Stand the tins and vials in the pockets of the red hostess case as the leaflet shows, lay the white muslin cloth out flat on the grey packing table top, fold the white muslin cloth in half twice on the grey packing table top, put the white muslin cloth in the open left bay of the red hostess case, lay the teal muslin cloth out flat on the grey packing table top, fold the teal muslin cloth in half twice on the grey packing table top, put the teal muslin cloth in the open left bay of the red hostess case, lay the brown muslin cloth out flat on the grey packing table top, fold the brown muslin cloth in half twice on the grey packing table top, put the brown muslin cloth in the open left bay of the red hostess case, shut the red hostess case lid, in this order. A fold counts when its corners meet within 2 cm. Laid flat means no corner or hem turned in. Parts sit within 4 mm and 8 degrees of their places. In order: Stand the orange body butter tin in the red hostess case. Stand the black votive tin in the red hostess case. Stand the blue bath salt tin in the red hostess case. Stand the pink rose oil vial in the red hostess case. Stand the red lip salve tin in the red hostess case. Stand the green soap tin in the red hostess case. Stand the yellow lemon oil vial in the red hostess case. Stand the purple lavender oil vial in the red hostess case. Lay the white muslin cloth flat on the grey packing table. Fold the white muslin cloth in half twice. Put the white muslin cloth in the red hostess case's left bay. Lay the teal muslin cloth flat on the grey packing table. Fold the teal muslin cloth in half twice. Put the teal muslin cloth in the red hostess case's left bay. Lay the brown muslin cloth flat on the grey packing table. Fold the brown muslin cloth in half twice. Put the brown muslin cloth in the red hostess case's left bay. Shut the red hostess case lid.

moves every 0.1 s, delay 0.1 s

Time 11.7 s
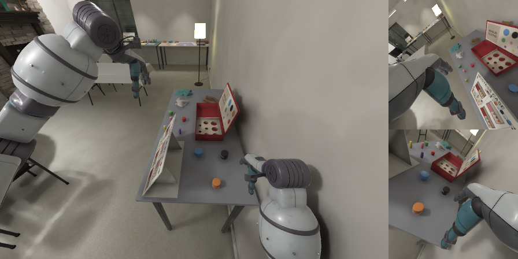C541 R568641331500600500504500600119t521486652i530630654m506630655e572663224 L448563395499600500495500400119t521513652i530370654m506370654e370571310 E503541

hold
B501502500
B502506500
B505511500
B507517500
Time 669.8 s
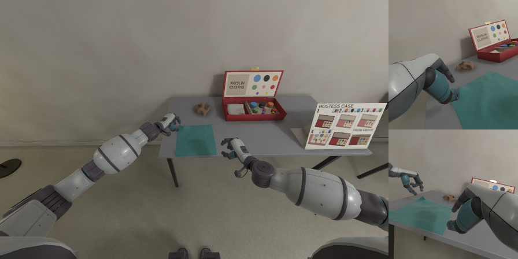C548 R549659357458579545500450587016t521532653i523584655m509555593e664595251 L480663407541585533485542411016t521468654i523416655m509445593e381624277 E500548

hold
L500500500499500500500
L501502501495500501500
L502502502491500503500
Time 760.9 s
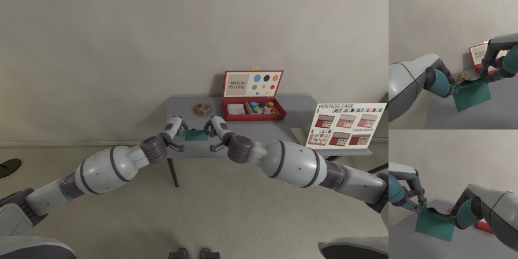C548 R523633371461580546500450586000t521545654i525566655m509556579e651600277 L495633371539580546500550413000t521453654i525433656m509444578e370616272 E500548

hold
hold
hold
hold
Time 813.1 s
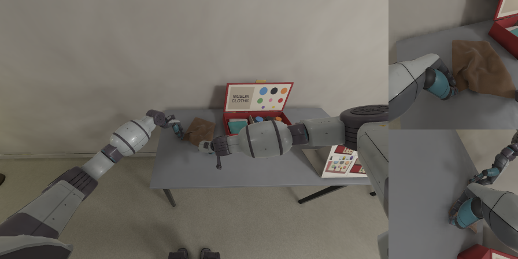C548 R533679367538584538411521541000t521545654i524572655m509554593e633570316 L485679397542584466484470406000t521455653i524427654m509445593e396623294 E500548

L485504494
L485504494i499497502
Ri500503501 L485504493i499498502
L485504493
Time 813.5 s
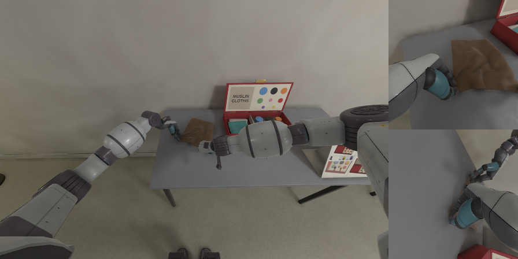C548 R533679367538584538411521541000t521545654i524572655m509554593e633570316 L479679395542584466484470406000t521455653i524427655m509445593e391623291 E500548

L485504493
L486504494
L489504496
L492504497i499497500
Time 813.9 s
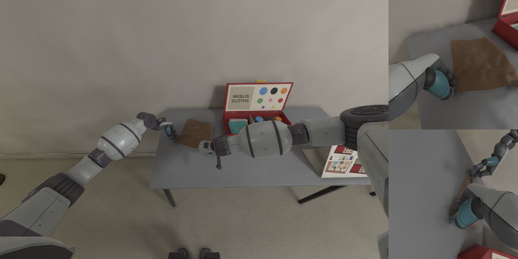C548 R533679367538584538411521541000t521545654i524572655m509554593e633570317 L473679392542584466484470406000t521455653i524429656m509445593e387622288 E500548

L494504497
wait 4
Ri499503501
L499504498
R500503499 L499504495
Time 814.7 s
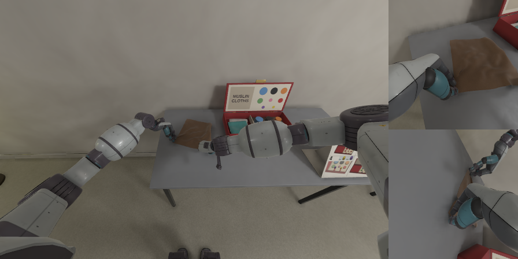C548 R532679367538584538411521541000t521545654i524572655m509554593e633570316 L471679392542584466484470406000t521455653i524428655m509445593e386622286 E500548

R501503498 L498504491
R502503496e501498500 L498504488
R502503494i500502501 L498504484
R502503494i500501500 L498504482
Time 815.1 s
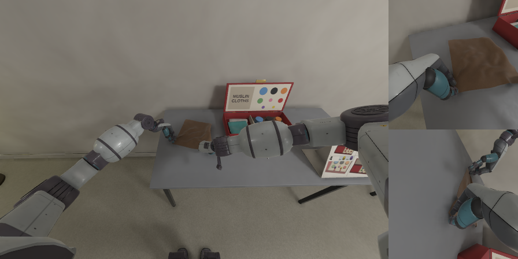C548 R533679367538584539411521541000t521545654i524573655m509554593e633569316 L471679390542584466484470406000t521455653i524428655m509445593e384622284 E500548

R502503493 L498504480
R503504493i500499500 L498504480
R503503493i500499500 L499504480
R503503493 L499505480
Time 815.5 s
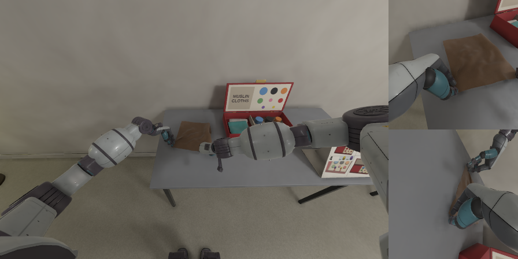C548 R533679364537584539411520541000t521545654i524573656m509554593e634569315 L470679382542584466484470406000t521455653i524428655m509445593e380622279 E500548

R503504494i500498499 L499505480e489497488
R503503494 L499505479
R503503494i500499499 L499504479
R503503494 L501504479i499498501
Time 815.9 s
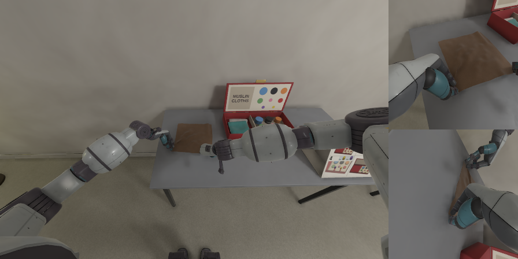C548 R534679362537584539411520541000t521545654i524572655m509554593e636570314 L469679374542584467484470406000t521455653i524429655m509445593e375621273 E500548

R502503494 L501505480
R502502495 L501505483
R502502496 L500505487
R502502497 L500504490i499496500
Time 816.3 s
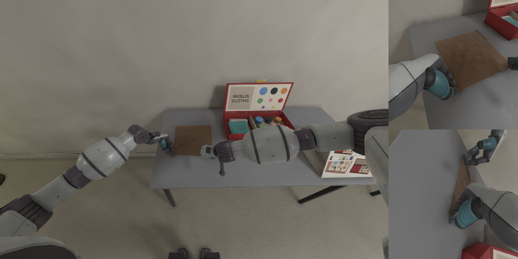C548 R535679359537584538411521541000t521545654i524571654m509554593e637570313 L469679366542584466484470406000t521455653i524430655m509445593e372620268 E500548

L500504493
Ri500500501
Li499496501
hold
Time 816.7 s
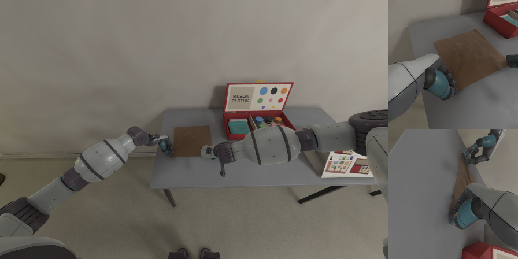C548 R536679359538584538411521541000t521545654i524571655m509554593e637570312 L469679364542584466484470406000t521455653i524429654m509445593e371620267 E500548

hold
R501496499499501500500t500498500i500503500 L500500499t500505500i498491501
R502490499497503501500t500494500i499508500 L500495499t500508500i498487501
R501485500496506502500t500491500i499510500e502487501 L501488499t500509500i497484500
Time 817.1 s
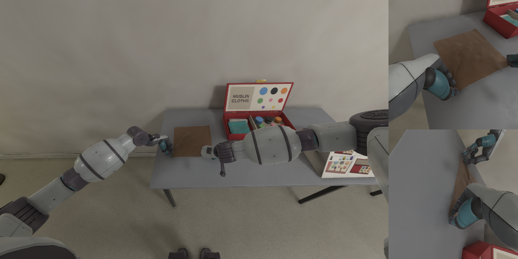C548 R536678358538585537412521542000t521544654i524572655m509554593e638570312 L469679363542584466484470406002t521457653i524425655m509445593e371620266 E500548

R500484501494509503500t500492500e501487502 L501482500501500501500i498490500
R499487501492512505500e500491502 L501480499503498502500i500500499
R500492502491514506500e501495501 L503483496504496503500i500505500
R500492503492514506500 L504487496506495504500i501505500
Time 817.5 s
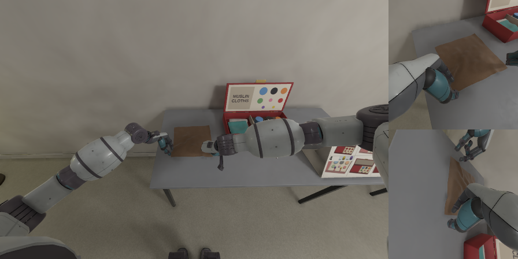C548 R536672358537590523417520553012t521535654i523581655m509554593e639565312 L470671363541586469487472405014t521465653i522415655m509445593e369618267 E500548

R500493503492514506500 L504491496506495504500
R501496502492515507500 L503496496505496504500
R501497503493515507500 L502499497505497503500
R501497503494515507500 L502500498504497502500
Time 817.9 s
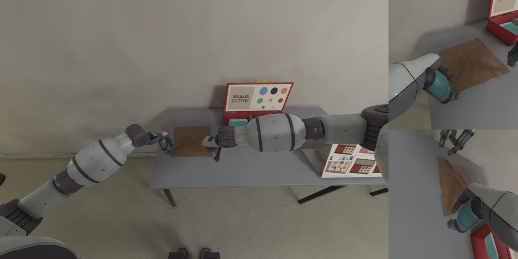C548 R536670359531595505429520567012t521535654i523581655m509554593e639565312 L471668362538590479495480402013t521465653i523418655m509445593e368618264 E500548

R500497503494515508500e504501496 L501501498
R500498502494514508500 L501500499
R500499502495514508500
R501500502495515509500 L500501500500500500500
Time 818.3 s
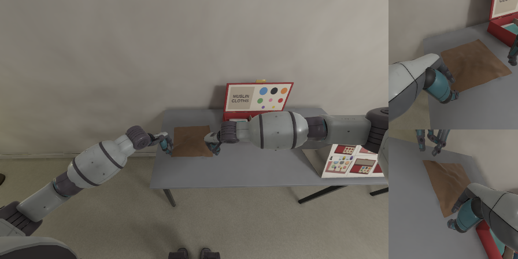C548 R535668359520598490443519580012t521535654i523581655m509554593e641565310 L472667362537591483497483402013t521465653i523418655m509445593e368619263 E500548

R502500502495515509500
R502499502496514509500
R501499501497514509500
R501499501497515510500
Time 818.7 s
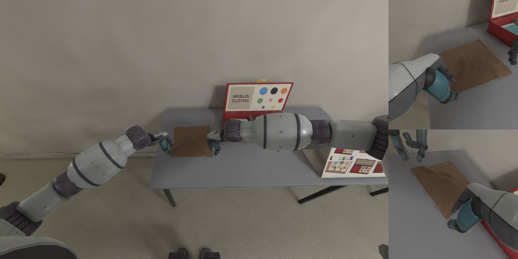C548 R535668360503598481459519589012t521535654i523581655m509554593e644569306 L471668362537591483497483402013t521465653i523418655m509445593e368619263 E500548

R501500501497515510500e508505489
R501501501498514510500
R501500501498514510500
R501501500498514510500
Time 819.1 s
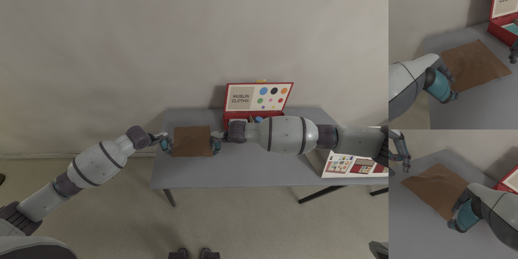C548 R535667360485596478477518596012t521535654i523581655m509554593e648571301 L471668362537591483497483402013t521465653i523418655m509445593e368619263 E500548

R500500501499514510500
R501501501500513509500
R500501501501511507500
R500502500500507505500
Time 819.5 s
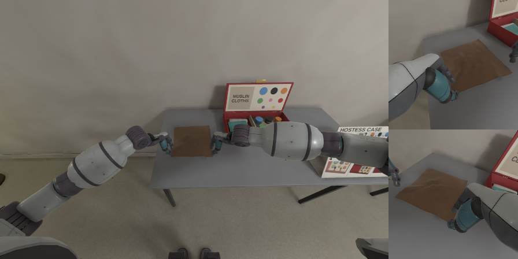C548 R534667361468593482494517598012t521535654i523581655m509554593e651576295 L471668362537591483497483402013t521465653i523418655m509445593e368619263 E500548

R500501500500505503500
R500501500500503502500
hold
hold
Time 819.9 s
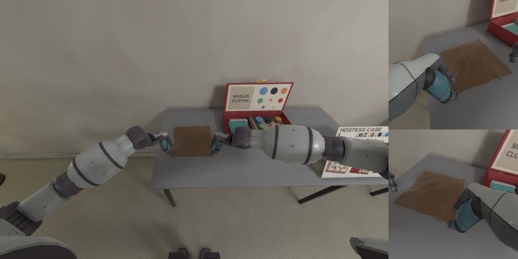C548 R534667361463591484500517598012t521535654i523581655m509554593e652578292 L471668362537591483497483402013t521465653i523418655m509445593e368619263 E500548

hold
L501500500501500501500t500504500i499497500
L501500501502500502500t500508500i499493500
L501501502504500504500t500510500i498490500
L501501503505500505500t500511500i499489499
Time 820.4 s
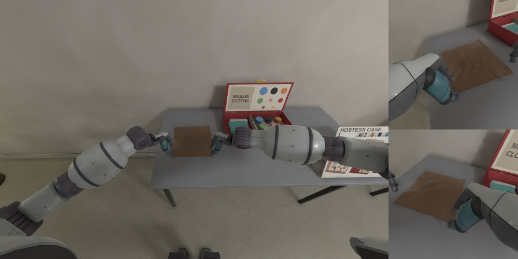C548 R534667361463591484500517598012t521535654i523581655m509554593e652578292 L472668362535592485497485401020t521470653i522414655m509445593e369619263 E500548

L502502503506500505500t500508500
L503502505506501506500
L503504506507501506500i500498500
L503505508507500506500
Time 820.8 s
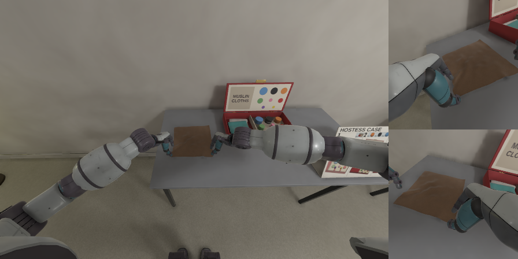C548 R534667361463591484500517598012t521535654i523581655m509554593e652578292 L472668364528596493497493400034t521479653i522404654m509445593e370621263 E500548

R500500500 L502510511506500505500
L502513515505500504500
L502515514
L501515510501500501500
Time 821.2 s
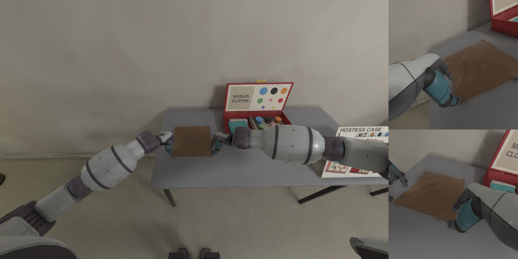C548 R534667361463591484500517598012t521535654i523581655m509554593e652578292 L473673370521598501497501400035t521480653i522404654m509445593e374625265 E500548

L500512506
L500509503
L500508502
L500508501
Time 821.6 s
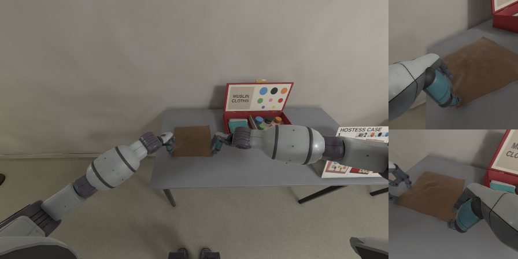C548 R534667361463591484500517598012t521535654i523581655m509554593e652578292 L473678372521598501497502400035t521480653i522404654m509445593e377627265 E500548

L500507500
L500505500
L500505500
L500506500
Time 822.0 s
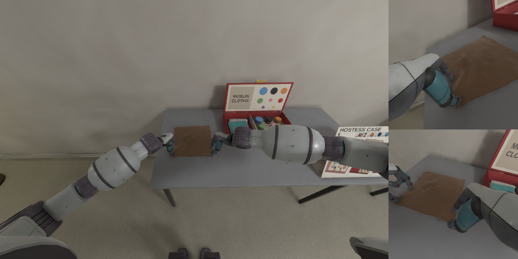C548 R534667361463591484500517598012t521535654i523581655m509554593e652578292 L473680373521598501497501400035t521480653i522404654m509445593e377627265 E500548

hold
Lt501501500
hold
hold
L500505498t501503501i500498501
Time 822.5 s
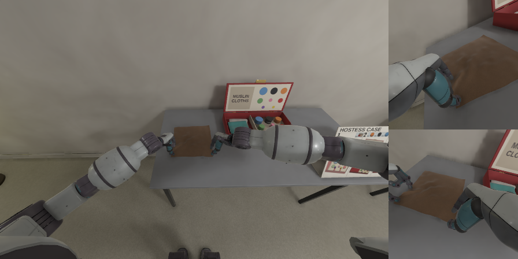C548 R534667361463591484500517598012t521535654i523581655m509554593e652578292 L473680373521598500497501400035t521480653i522404654m509445593e378627266 E500548

L500505497t501507501i500494500
L500505496t501513501i500491500
L500505496t500518500i500489500
L500505495t499517500i500494500
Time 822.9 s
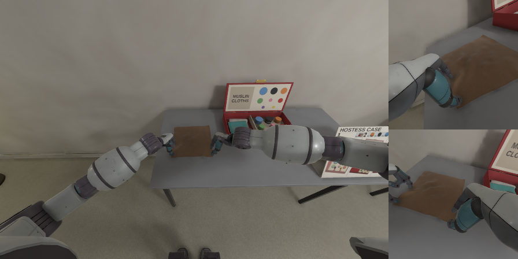C548 R534667361463591484500517598012t521535654i523581655m509554593e652578292 L473680372521598500497501400043t523484654i522396655m509445593e377627265 E500548

L500505495t498514499
L500505496t498510499e497499497
L500505496t497508499
hold
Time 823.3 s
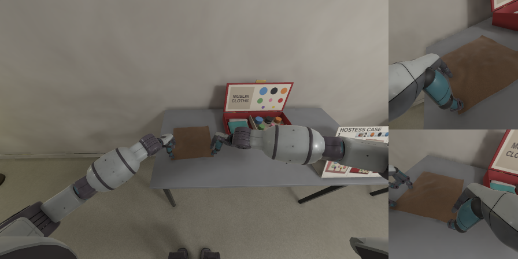C548 R534667361463591484500517598012t521535654i523581655m509554593e652578292 L473680371521598500497501400055t523495653i522393655m509445593e376627264 E500548

Lt497504499
L500504498t498498500i500503500m500501499
Lt499492500i500507500m500501496
Lt499489501i500510500
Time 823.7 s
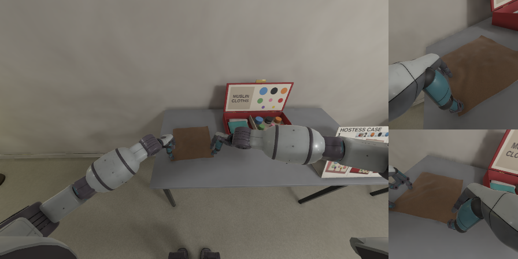C548 R534667361463591484500517598012t521535654i523581655m509554593e652578292 L473680370521598500497501400056t522496653i522394655m509446593e376626264 E500548

Li500507500m500500496
Lm500500496
Lt499492500m500500496
Lt499494500m500500496
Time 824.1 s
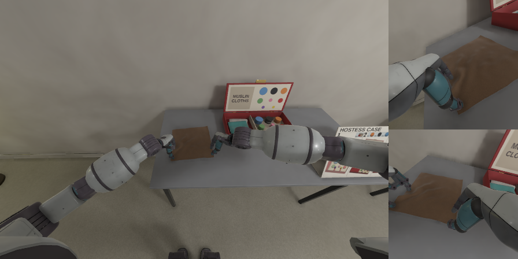C548 R534667361463591484500517598012t521535654i523581655m509554593e652578292 L473680370521598500497500400049t522493653i522402655m509446587e376626264 E500548

Li500499500m500500499
Lm500500501
L500502501m500500503
L500496501m500500503
L499488500502502500500t499496500m500500503
L498481497503504500500t500501500i500493500m500500506
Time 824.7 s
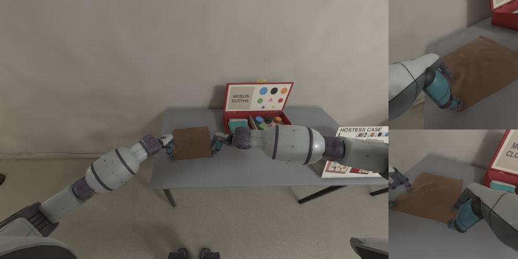C548 R534667361463591484500517598012t521535654i523581655m509554593e652578292 L473679369521598500497501400045t522489653i522401655m509446587e376626264 E500548

L497483496503504500500t500504500i500491500
L498492497
L500498499500501500500
hold
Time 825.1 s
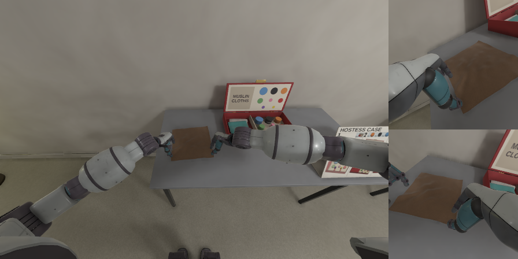C548 R534667361463591484500517598012t521535654i523581655m509554593e652578292 L472673369521598502493504400051t521491653i522393655m509446593e373623264 E500548

hold
L496497494503507500500t500496500i500504500
L492493489507513500500t500492500i500508500
L489493487508515500500t500489500i500510500
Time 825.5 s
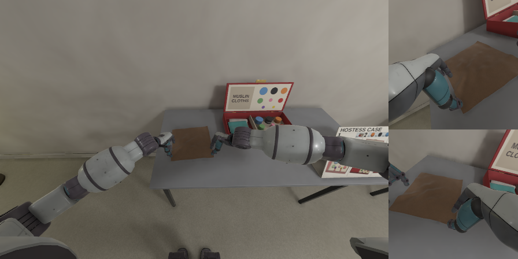C548 R534667361463591484500517598012t521535654i523581655m509554593e652578292 L472672367520598503488505401051t521491653i522393655m509446593e371622262 E500548

L489495488508516500500t500489500i500511500
L490496490507516499500t500490500i500511500
L490498491507516499500t500491500i501511500
L491500494507516498500t500491500i501510500
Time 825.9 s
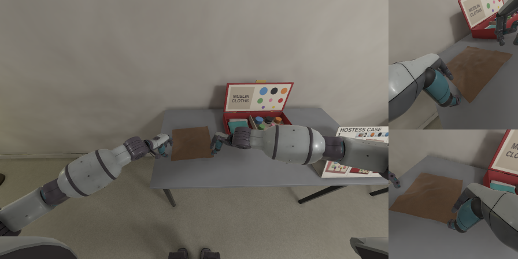C548 R534667361463591484500517598012t521535654i523581655m509554593e652578292 L468669363522597510466517407031t521478653i522407655m509446593e361612258 E500548

L491500497507516497500t500492500i501505500
L491500500507516497500t500497500i500503500e482466509
L491500503507516497500t500501500i500501500e484464515
L492500506505513497500t500497499i500505499m500500499e489469516
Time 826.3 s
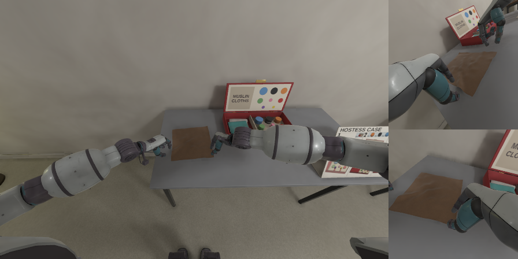C548 R534667361463591484500517598012t521535654i523581655m509554593e652578292 L465669361526595514448526418018t521469654i523415655m509446593e353600258 E500548

L494501507504511496500t500498500i500501500e494475516
L496500506504510497500t500497500i500501500
L495501506503508498500t500500501i500499500
L495501507502506498500t500499500i500499500m500500501
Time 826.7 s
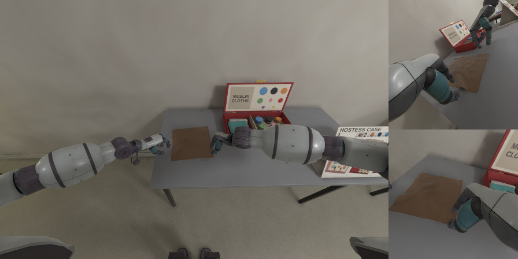C548 R534667361463591484500517598012t521535654i523581655m509554593e652578292 L462670364533593517434536433015t521467653i523417654m509446592e349589265 E500548

L496501507502506498500t500500499e501497507
L498501507502506498500t500500499e503507502
L498501507502506498500e504514497
L498499507503506498500e506518494
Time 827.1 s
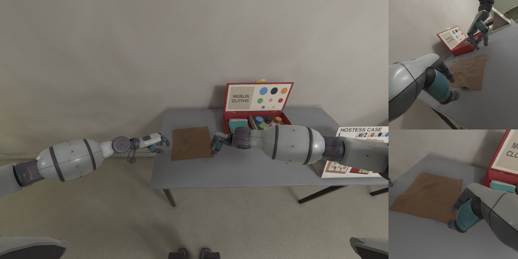C548 R534667361463591484500518598012t521535654i523581655m509554593e652578292 L460670367537591517430539441015t522467653i523417654m509446593e349586268 E500548

L497501509503507497500e509523493
L496501512504509497500
L496503511503508497500
L497502509502506498500
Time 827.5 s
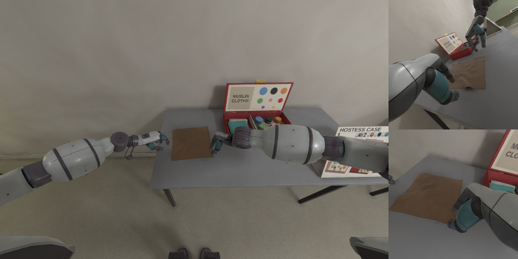C548 R534667361463591484500517598012t521535654i523581655m509554593e652578292 L459670371542589517425545451016t521467653i523417654m509446593e353595267 E500548

L499501505
hold
L500500500500500500500
hold
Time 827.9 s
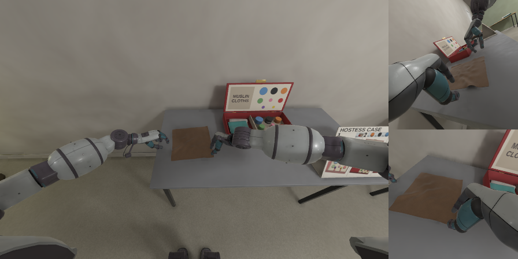C548 R534667361463591484500517598012t521535654i523581655m509554593e652578292 L459671373545588516424547456016t521467653i523417654m509446593e355599267 E500548

hold
L502500497499498501500
L504499493497495502500
L505499490496492503500t500497500i500503500m500500498
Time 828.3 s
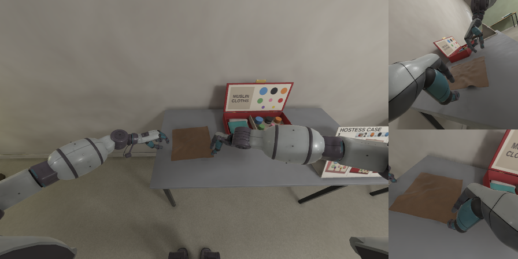C548 R534667361463591484500517598012t521535654i523581655m509554593e652578292 L459671373544588516424546454016t521467653i523417654m509446593e355599267 E500548

L504499488495490504500t500500501i500500501m500499500
L503499489495491503500i499500500
L502499492496493502500t500495499i500505499m500500499
L502501493496494502500t500498500i500502500m499500500e495480510
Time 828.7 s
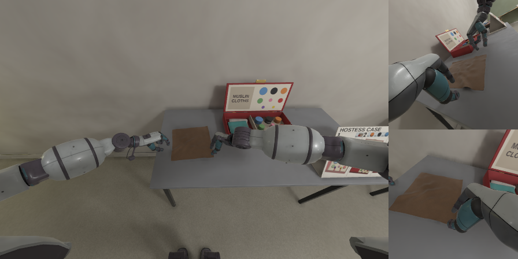C548 R534667361463591484500517598012t521535654i523581655m509554593e652578292 L460670369538591515428540443015t521466653i523417655m509446592e351588269 E500548

L503500494496494502500t500499500e496481510
L503500493495494502500m500500501e497484508
L504498492495494502500e499496499
L504500491495493502500e500509491
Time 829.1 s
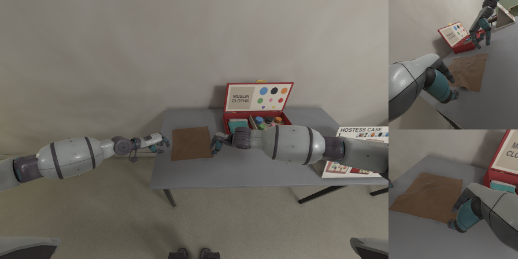C548 R534667361463591484500517598012t521535654i523581655m509554593e652578292 L461670365534593513433534434012t521465653i523419655m508446593e349580272 E500548

L504501492495492502500e500515488
L504500492493490502500e502518487
L505499492491487502500
L507499491490486502500
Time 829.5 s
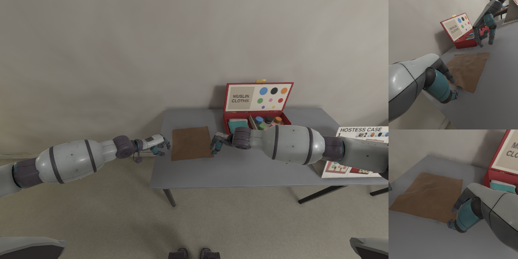C548 R534667361463591484500518598012t521535654i523581655m509554593e652578292 L463670361530595508441526424012t521465653i523419655m509446593e349585268 E500548

L508502490490486501500
L508501492490485501500
L509500493489485501500
R500501500 L510501493489486500500
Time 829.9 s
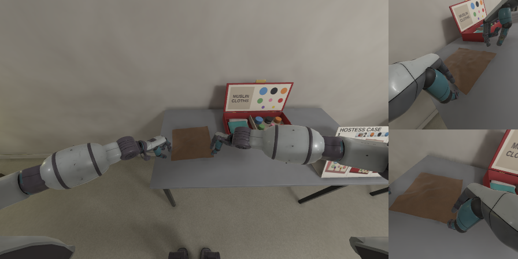C548 R534667361463591484500517598012t521535654i523581655m509554593e652578292 L466670358528596500458512410012t521465653i523419655m509446593e352594265 E500548

R500504499 L511502494489487499500
R499508497 L509503495489487499500
R499511495 L509503496489486498500
R499513495e499505500 L507505496490487498500
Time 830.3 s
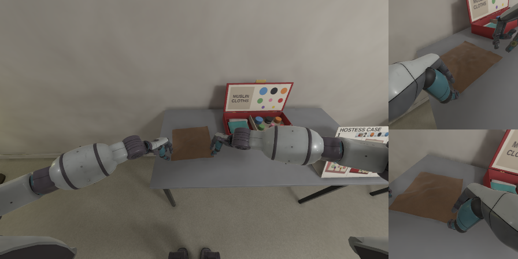C548 R534669360463591484500518598012t521535654i523581655m509554593e652579292 L470671355530595490478497403012t521465653i523419655m509446593e356600267 E500548

R499513495e499505500 L506506497492489498500
R499510496e499505499 L503508499494492498500
R500507497e499504499 L502509500496494498500
R500508498e499504499 L501512499
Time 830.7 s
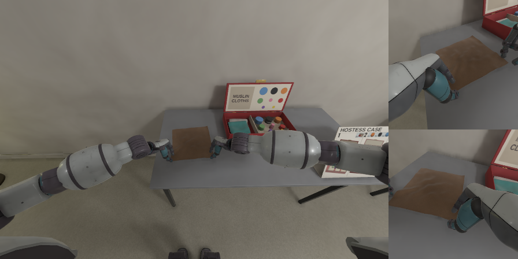C548 R533674358463591484499518598012t521535654i523581655m509554593e651581291 L473673353535592484493486401012t521465653i523419655m509446593e359604267 E500548

R500511499e498505500 L500513499499499500500
R500510500 L499510500
R500509500 L500508500
R499507500 L500507500
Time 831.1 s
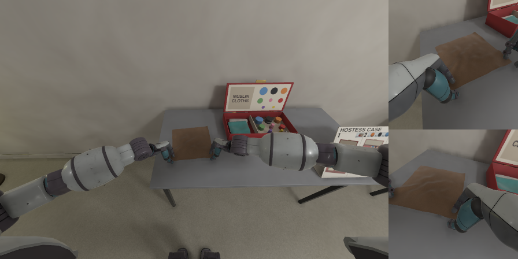C548 R533677358463591484500517598012t521535654i523581655m509554593e651583291 L473677353537591483497482402012t521465653i523419655m509446593e360606267 E500548

R499505500 L500505500
R500505499 Li500498500
Ri499501500
Ri499502500
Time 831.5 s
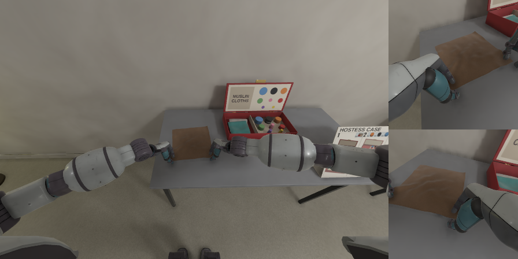C548 R533679358463591484500517599012t521535654i523580655m509554593e650584292 L473679354537591483497483401012t521465653i523420655m509446593e360607267 E500548

Li499497501
hold
R500504498i499503500
R500504497 Li499496501
